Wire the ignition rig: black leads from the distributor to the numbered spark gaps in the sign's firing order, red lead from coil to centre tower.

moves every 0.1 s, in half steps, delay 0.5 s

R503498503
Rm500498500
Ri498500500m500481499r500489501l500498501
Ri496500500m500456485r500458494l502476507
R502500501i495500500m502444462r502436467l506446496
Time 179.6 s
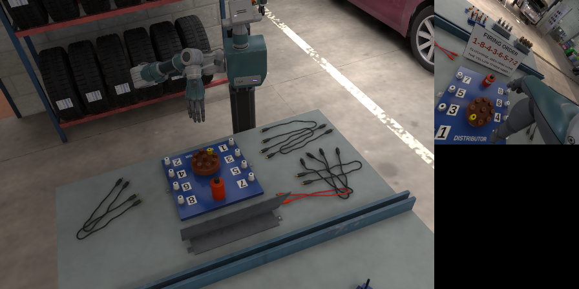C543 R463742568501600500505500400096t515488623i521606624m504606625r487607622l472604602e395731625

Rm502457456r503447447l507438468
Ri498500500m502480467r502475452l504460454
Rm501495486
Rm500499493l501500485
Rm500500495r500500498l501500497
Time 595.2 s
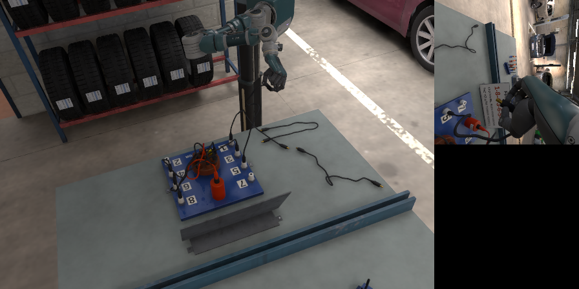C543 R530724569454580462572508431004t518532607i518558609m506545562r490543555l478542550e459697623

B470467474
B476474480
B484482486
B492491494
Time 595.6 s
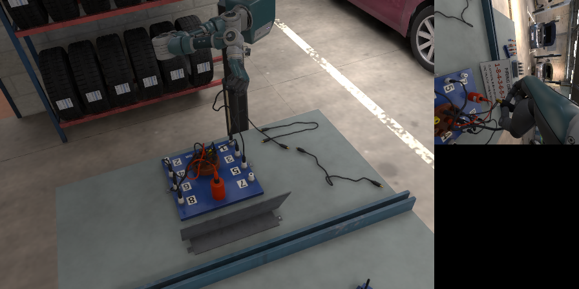C543 R492725567451580466565508425004t518532607i518558609m506545562r490543555l478542550e427697627

hold
hold
hold
hold
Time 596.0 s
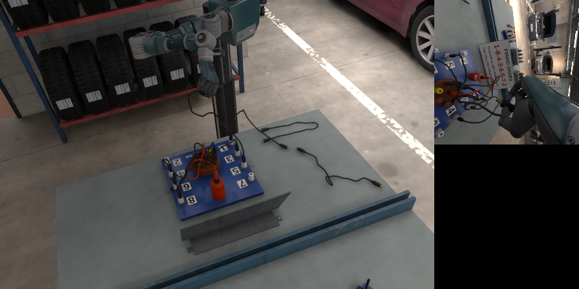C543 R464724569449580469560508420004t518532607i518558609m506545562r490543555l478542550e402697632

hold
hold
hold
hold
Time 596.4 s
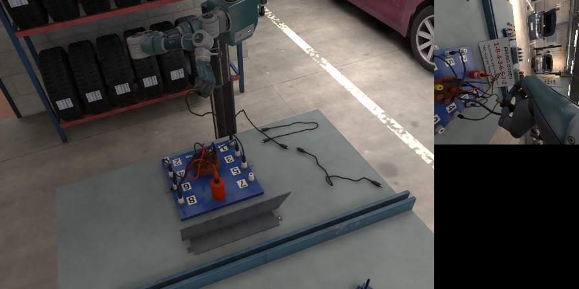C543 R463724569448580470560508420004t518532607i518558609m506545562r490543555l478542550e399697633

hold
hold
hold
hold
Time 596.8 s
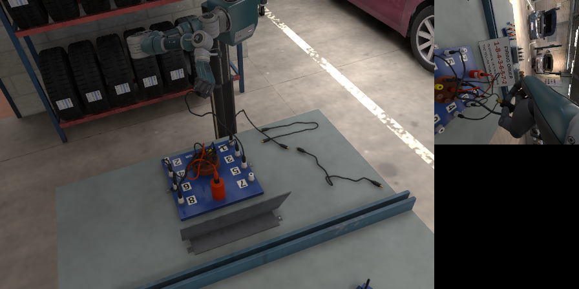C543 R462724568448580470559508420004t518532607i518558609m506545562r490543555l478542550e398697633

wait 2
R494510501499494502500
R488518501497486503500
R484520504495476505500
R485516506493470506500
R485514506492464508500
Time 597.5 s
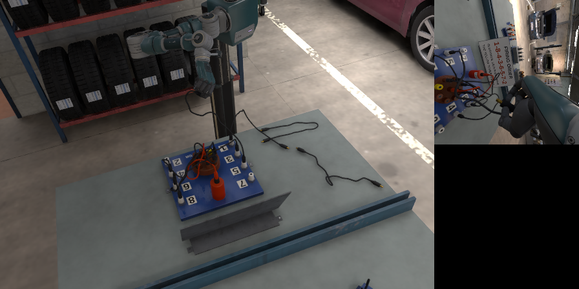C543 R462724568448580470559508420004t518532607i518558609m506545562r490543555l478542550e398697633

R484512504489462507500
R484510504489460507500t498504497i502488493
R484510504489462505500t498506496i503487492e483502570
R486510503489462505500t499508495i503485491e484500568
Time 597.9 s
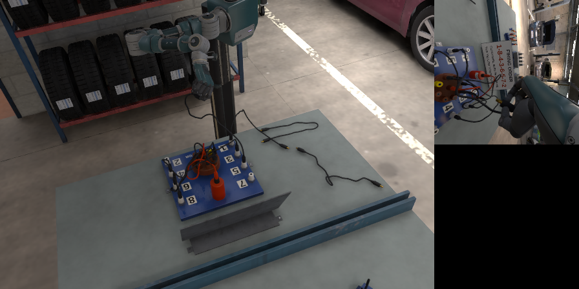C543 R460728568450578462568508427004t518532607i518558608m506545562r490543555l478542550e396696639

R486510502489460505500t500510494i504484489e489498563
R486510502489460505500t499508495i503485490
R486508502488460503500t499510494i503484489
R486508502488460501500t499509495i503484490
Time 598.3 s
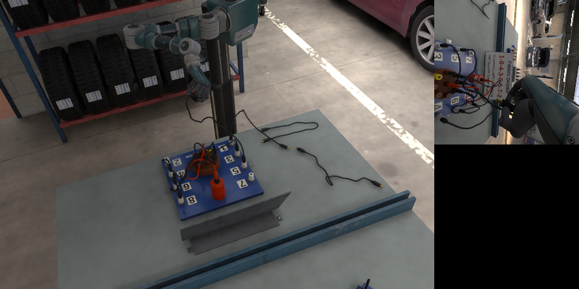C543 R457730567458572445584508447004t517532607i518558609m506545562r490543555l478542550e391695652

R484508500488462501500t500509494i502484489e499494535
R483508498486462502500t501511493i503482488e497532528
R485506498486462502500t501510493i502483488e495572522
R485506498487460499500t501508495i502485490
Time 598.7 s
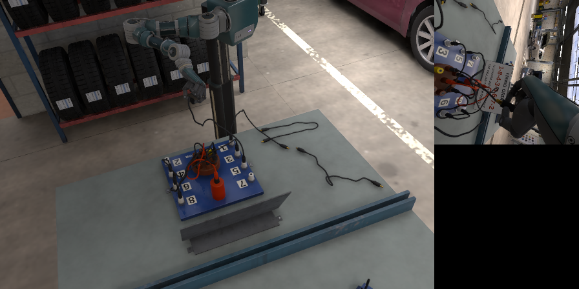C543 R454732567473566430595508471004t517532607i519558609m506545562r490543555l478542550e389694665

R487506499487458499500t500506496i502487492
R487506497487458497500t500504497i502488493
R485508498487460497500t500503497i502489493
R484506496489460497500t500505496i499488492
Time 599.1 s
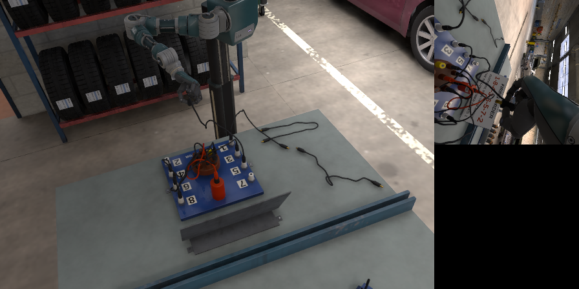C543 R451733566492559420600507496004t516533607i519558609m506545562r490543555l478542550e388693673

R483506496489460497500t500504496i498489493
R482506494488462495500t501504496
R480506493488462495500t501503497
R478506493490462494500
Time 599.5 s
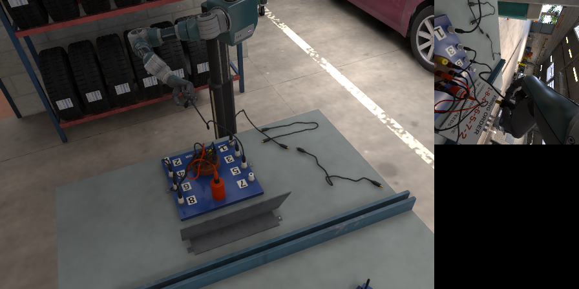C543 R448734566516552416597506523004t516532607i522557609m506545562r490543555l478542550e389711675

R478506493490462494500t500504497e513522447
R478506493492464494500t500503497e518528442
R482504492495470495500t500504497e522530439
R484504496497478497500t500506496i503487492e519524452
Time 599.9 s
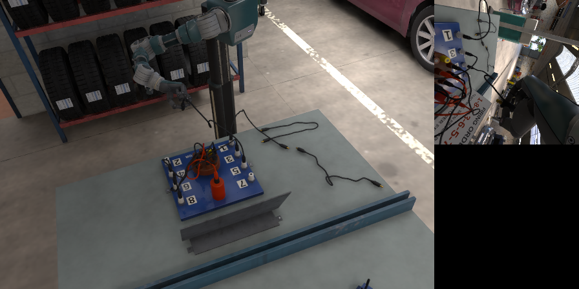C543 R445735565540544420588506547004t517532607i518558609m506545562r490543555l478542550e391722670

R489502499497484497500t500504497i503488493e514514465
Ri502489493
R500498500
R502498501500500500500i499490494
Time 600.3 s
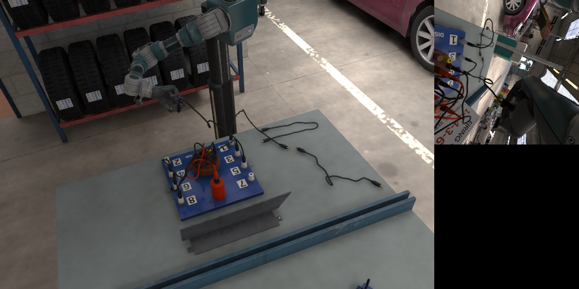C543 R441736564562536430573506568004t517532607i518558609m506545562r490543555l478542550e394727660

hold
hold
hold
hold
